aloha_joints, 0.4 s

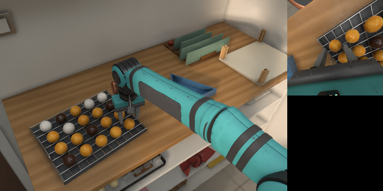R joints -7 -12 114 0 77 16, 529 54 69, 0 0 -100, 16 99 0, 53. Camera -27 336 781, 62 -38 -69, -51 -86 2
[-0.115, -0.203, 1.997, -0.001, 1.345, 0.274, 0.48]

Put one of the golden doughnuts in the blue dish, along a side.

[-0.116, -0.193, 2.044, -0.001, 1.288, 0.275, 0.48]
